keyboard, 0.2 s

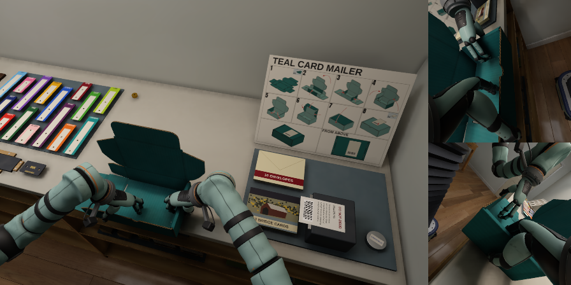R -115 754 337, -10 100 3, -96 -10 26, 24, tips 13 24 103, 18 59 105, 3 63 105. L -280 746 324, -32 94 -13, -84 -34 -42, 81, tips 13 6 102, 18 -88 104, 3 -90 105. Base. Camera 1617, -2 79 62, 100 2 0

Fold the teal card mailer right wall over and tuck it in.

R> d1 r1 s1 i1 j2 x18 thumb 1 4 -1 index -1 -3 -1 middle 0 -3 -1
